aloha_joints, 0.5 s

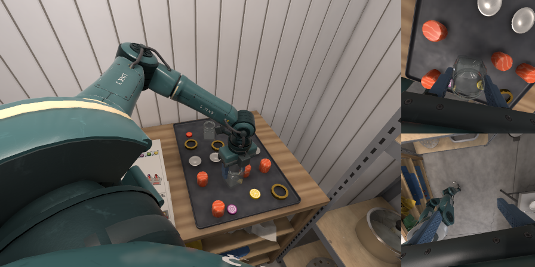R joints 76 140 -42 135 -54 108 -155, 113 -427 437, 0 0 -100, -34 -94 0, 110. L joints 89 56 -119 102 -98 61 123, 426 296 102, 0 1 -100, 96 -26 0, 59. Torso joints 498. Base. Head 50 42. Camera 84 64 633, 48 57 -67, 77 -64 0
[1.548, 0.975, -2.079, 1.782, -1.712, 1.066, 2.153, 0.53, 1.335, 2.442, -0.736, 2.359, -0.934, 1.888, -2.700, 1.00, 0.498, 0.000, 0.000, 0.000, 0.872, 0.731]

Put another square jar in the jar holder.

[1.731, 1.214, -2.068, 1.865, -1.619, 1.228, 1.971, 0.48, 1.336, 2.442, -0.738, 2.360, -0.935, 1.887, -2.700, 1.00, 0.499, 0.000, 0.000, 0.000, 0.870, 0.731]
